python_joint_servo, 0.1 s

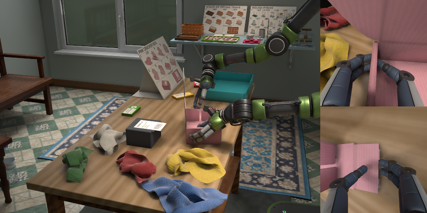R joints 12 27 46 58 -91 50, 600 -180 811, 27 36 -89, 27 -92 -29, 27, tips 0 -23 145, 12 21 146, -12 21 146. L joints -3 -4 83 50 -35 52, 577 179 815, 78 19 -59, 20 -98 -6, 3, tips 0 12 142, 12 -9 143, -12 -8 143. Torso joints 668. Base. Camera 409 1473 1466, 21 -91 -37, -98 -22 -2
right.servo_j([0.204, 0.478, 0.811, 1.019, -1.587, 0.867])
right.gripper.move(0.027)
right.move_thumb(0.000, -0.023, 0.145)
right.move_index(0.012, 0.021, 0.146)
right.move_middle(-0.012, 0.021, 0.146)
left.servo_j([-0.054, -0.068, 1.449, 0.874, -0.614, 0.912])
left.gripper.move(0.003)
left.move_thumb(0.000, 0.012, 0.142)
left.move_index(0.012, -0.009, 0.143)
left.move_middle(-0.012, -0.008, 0.143)
torso.move(0.668)
base.move(0.000, 0.000, 0.000)

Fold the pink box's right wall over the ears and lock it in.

right.servo_j([0.188, 0.462, 0.832, 1.022, -1.577, 0.882])
left.servo_j([-0.056, -0.074, 1.414, 0.954, -0.569, 0.797])
left.gripper.move(0.000)
left.move_thumb(0.000, -0.009, 0.129)
left.move_index(0.012, 0.008, 0.135)
left.move_middle(-0.012, 0.008, 0.136)
